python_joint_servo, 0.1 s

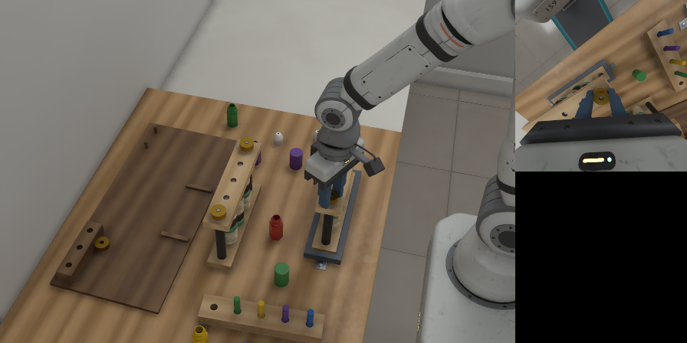R joints 8 3 139 0 38 -160, 371 -42 162, 0 0 -100, 47 88 0, 28. Torso joints 509. Base. Camera 274 777 1082, 19 -66 -72, -96 -27 -1
arm.servo_j([0.136, 0.054, 2.434, 0.002, 0.658, -2.785])
arm.gripper.move(0.028)
torso.move(0.509)
base.move(0.000, 0.000, 0.000)

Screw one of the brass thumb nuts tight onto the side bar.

arm.servo_j([0.138, 0.054, 2.434, 0.006, 0.657, -2.337])
arm.gripper.move(0.000)
